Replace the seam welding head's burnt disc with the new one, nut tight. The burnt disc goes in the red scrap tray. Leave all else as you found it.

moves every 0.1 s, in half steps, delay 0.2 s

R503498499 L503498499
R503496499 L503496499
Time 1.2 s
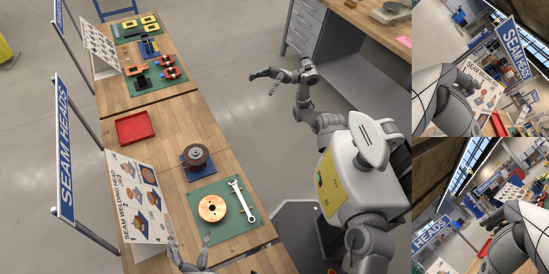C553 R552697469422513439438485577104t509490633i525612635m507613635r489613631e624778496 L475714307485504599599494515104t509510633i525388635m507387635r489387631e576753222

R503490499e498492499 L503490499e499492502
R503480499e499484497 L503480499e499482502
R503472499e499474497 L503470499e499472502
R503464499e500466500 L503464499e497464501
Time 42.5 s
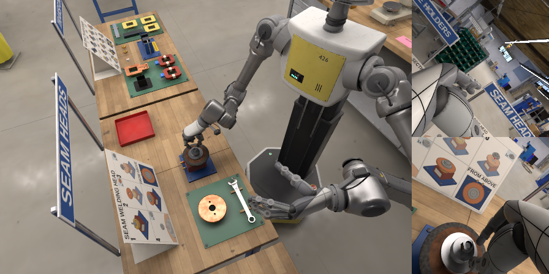C553 R472747422500600500402500481011t515531634i517570636m507547581r489544571e526739498 L532647322423503563563494577104t509510633i525388635m507387635r489387631e664686326

hold
hold
R501498503494500499500t500497500i500504500
R502498501489502499500t499493500i500507500
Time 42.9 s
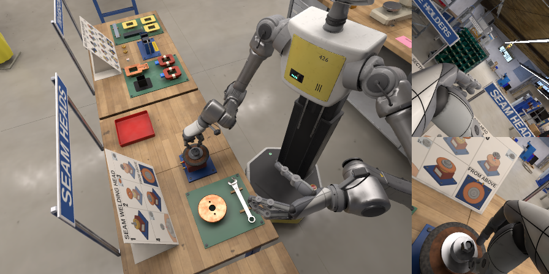C553 R472747422500600501402500481012t515530634i517570636m507547581r489544571e526739498 L531647322423504563563494577104t509510633i525388635m507387635r489387631e664686326

R503498499483504497500t498490500i499510500
R501498498479504497500t498489500i499511500
R501498498477506496500t499492500i500509500
R503500499477506496500t499495500
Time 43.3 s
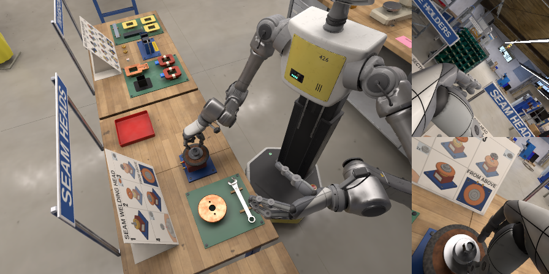C553 R472747421501600491402500482024t514523634i516579636m507547581r489544571e528740499 L532647322423504563563494577104t509510633i525388635m507387635r489387631e664686326

R501498498479504497500
R501498498480504498500
R501498498480504498500
R503500499483504497500
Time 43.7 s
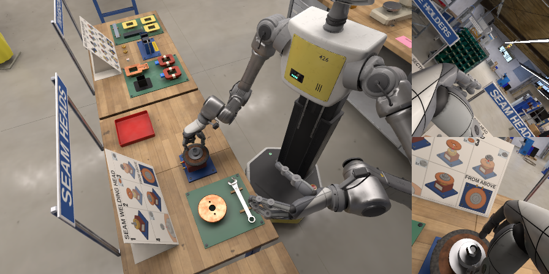C553 R472747420503597476401500486034t513516634i517586636m507547581r489544571e533742501 L532647322423503563563494577104t509510633i525388635m507387635r489387631e664686326

R502504501486502497500
R502508501489502499500
R502516501493502501500
R502520501496502500500
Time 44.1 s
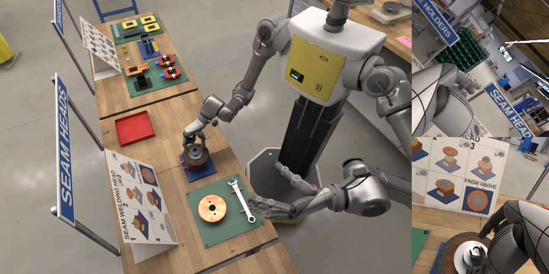C553 R473747418505593464401500488034t513516634i517586636m507547581r489544571e538744504 L532647322423504563563494577104t509510633i525388635m507387635r489387631e664686326

R499516502
R499512502
hold
hold
